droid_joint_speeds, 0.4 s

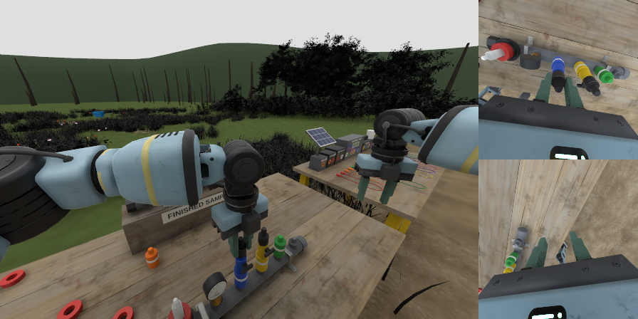R joints 144 44 -108 67 -74 97 -140, 602 -381 230, 0 -1 -100, -32 -95 1, 45. L joints 136 12 -94 90 107 -89 112, 482 -4 181, 0 -1 -100, 57 -82 0, 25. Torso joints 379. Base. Camera 217 0 500, 93 0 -37, 0 -100 0

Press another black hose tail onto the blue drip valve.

[-0.01, -0.02, 0.00, -0.04, 0.00, 0.00, -0.02, 0.59, -0.10, 0.00, -0.05, 0.02, -0.09, 0.08, 0.01, 1.00, 0.000, 0.000, 0.000, 0.000]
